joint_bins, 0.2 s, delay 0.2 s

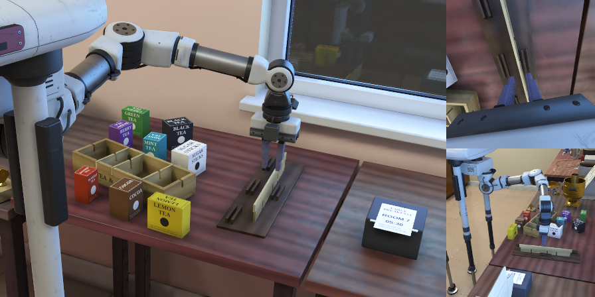R joints -14 104 101 84 74 81 -78, 758 -262 95, -1 0 -100, 20 -98 0, 23. Torso joints 565. Base. Camera -507 -817 750, 80 44 -41, 50 -86 5

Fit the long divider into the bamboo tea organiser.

128 123 131 128 131 123 126 53 128 128 128 128
